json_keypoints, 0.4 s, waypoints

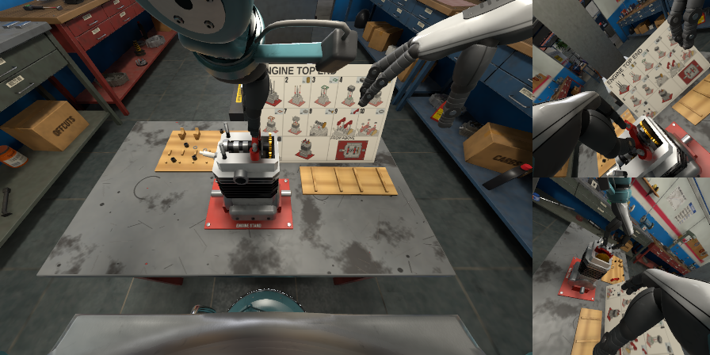R 431 -216 329, 0 0 -100, 50 87 0, 96, tips 16 -12 123, 21 105 124, 4 106 126. L 432 19 301, 1 1 -100, -100 1 -1, 10, tips 15 -28 124, 16 -64 125, 7 -43 74. Base. Head 0 55. Camera 181 0 496, 57 0 -82, 0 -100 0
{"right": {"points": [431.6, -216.2, 449.2, 402.4, -266.5, 329.2, 460.6, -166.1, 329.1], "thumb": [15.6, -12.4, 123.0], "index": [21.3, 105.4, 123.9], "middle": [3.7, 106.4, 125.5]}, "left": {"points": [431.5, 18.2, 421.1, 417.4, 19.4, 301.0, 447.6, 18.9, 301.2], "thumb": [15.4, -28.3, 123.9], "index": [15.6, -63.5, 124.8], "middle": [6.5, -43.5, 73.9]}, "base": [0.0, 0.0, 0.000], "head": [0.001, 0.959]}

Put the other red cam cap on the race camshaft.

{"right": {"points": [431.6, -216.2, 449.2, 402.5, -266.3, 329.3, 460.5, -166.3, 329.1], "thumb": [15.6, -12.6, 123.5], "index": [21.4, 106.2, 124.4], "middle": [3.7, 106.5, 125.5]}, "left": {"points": [455.5, 27.7, 423.6, 440.5, 30.7, 303.5, 472.8, 26.4, 303.8], "thumb": [15.4, -27.0, 124.3], "index": [15.6, -66.3, 125.1], "middle": [6.0, -43.4, 74.2]}, "head": [-0.001, 0.960]}
